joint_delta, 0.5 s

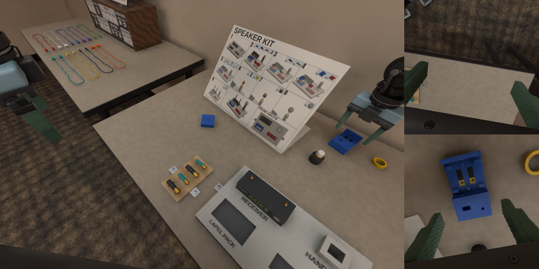R joints 121 43 -99 56 -85 84 62, 638 -421 72, 0 0 -100, -76 -65 0, 76. L joints 144 71 -93 116 106 -104 6, 420 360 240, -1 0 -100, 66 75 -1, 110. Torso joints 364. Base. Camera 207 11 482, 66 9 -75, 13 -99 0

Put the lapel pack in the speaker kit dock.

R455490500482493457492500 B500500500
